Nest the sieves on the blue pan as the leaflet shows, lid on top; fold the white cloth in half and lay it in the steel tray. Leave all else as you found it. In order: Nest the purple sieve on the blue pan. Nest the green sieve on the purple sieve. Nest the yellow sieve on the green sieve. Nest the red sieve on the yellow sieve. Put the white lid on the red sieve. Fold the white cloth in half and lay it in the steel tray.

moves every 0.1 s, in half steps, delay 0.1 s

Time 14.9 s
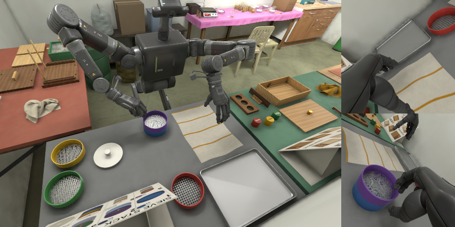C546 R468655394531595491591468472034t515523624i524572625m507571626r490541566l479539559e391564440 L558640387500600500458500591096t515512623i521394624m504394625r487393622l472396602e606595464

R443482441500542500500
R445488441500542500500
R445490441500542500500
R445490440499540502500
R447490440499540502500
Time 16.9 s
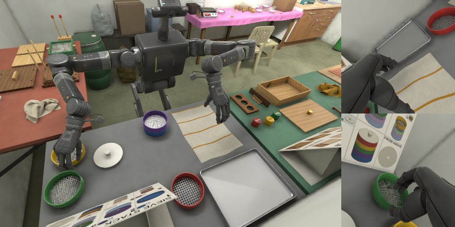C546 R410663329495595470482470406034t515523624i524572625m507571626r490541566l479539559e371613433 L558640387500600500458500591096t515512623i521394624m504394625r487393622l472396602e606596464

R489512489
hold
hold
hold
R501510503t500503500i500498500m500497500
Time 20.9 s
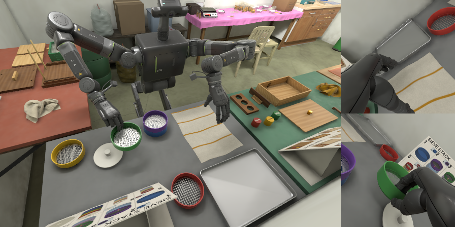C546 R449655375523595478570469436000t515539624i523554625m506553626r490542556l478542551e379574449 L558640387500600500458500591096t515512623i521394624m504394625r487393622l472396602e606596464

R550496561501462498500
R552498561500460500500
R552498561500460500500
R553498560500462500500
R552496557501464498500
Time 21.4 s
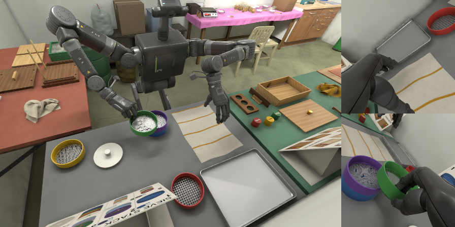C546 R463655390528595488588469463000t515539624i523554625m506553626r490542556l478542551e385567446 L558640387500600500458500591096t515512623i521394624m504394625r487393622l472396602e606595464

R545496552501466498500
R538498544500472500500
R526498531500482500500
hold
hold
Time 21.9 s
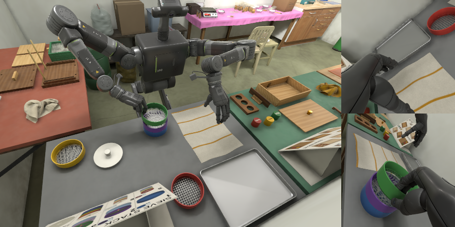C546 R472655401530595495594469484000t515539624i523554625m506553626r490542556l478542551e390565440 L558640387500600500458500591096t515512623i521394624m504394625r487393622l472396602e606595464

hold
R501496503
R501498503
R501504503498498495500
R500514504495498491500
R500520504494500489500
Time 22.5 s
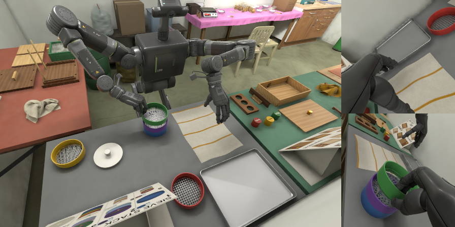C546 R472655401532595495593468485000t515539624i523554625m506553626r490542556l478542551e389566440 L558640387500600500458500591096t515512623i521394624m504394625r487393622l472396602e606595464

R499524506495500491500
R500524504496500494500
R502522505
R503518503
R501512503
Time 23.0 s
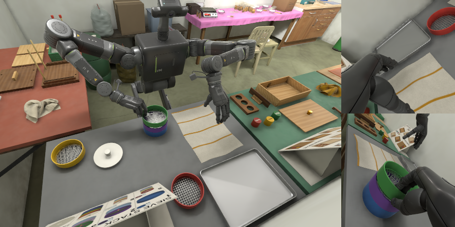C546 R472662401538592492591461486000t515539624i523554625m506553626r490542556l478542551e381578438 L558640387500600500458500591096t515512623i521394624m504394625r487393622l472396602e606596464

hold
R499500502
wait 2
R502498501t500507498i499497499m500496498
R502496501t500501500i500499500m500499500
Rt500499500i500501500m500501500
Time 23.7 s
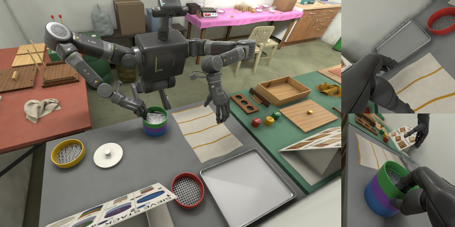C546 R472663402538592492591461486000t515539624i523554625m506553626r490542556l478542551e380580437 L558640387500600500458500591096t515512623i521394624m504394625r487393622l472396602e606595464

Rt500498500i500502500m500502500
Rt500498500i500502500m500502500
Rt500497500i500503500m500503500
Rt500492500i500508500m500510499r500499502l500499503
Rt500487500i500513500m500515499r500498506
Ri500512500m500514499l501498506
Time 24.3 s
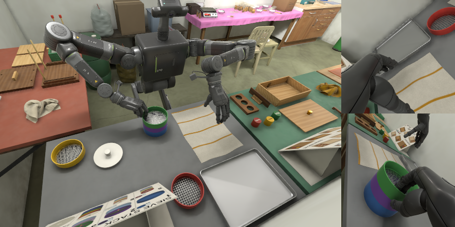C546 R472663401538592492591461486010t515534625i523559625m506558626r490542557l478542551e380580437 L558640387500600500458500591096t515512623i521394624m504394625r487393622l472396602e606595464

Rm500508500l500499504
Rr500500502l500500503
Rr500500502l500500502
R501492503r500500502
R501472503r500500502
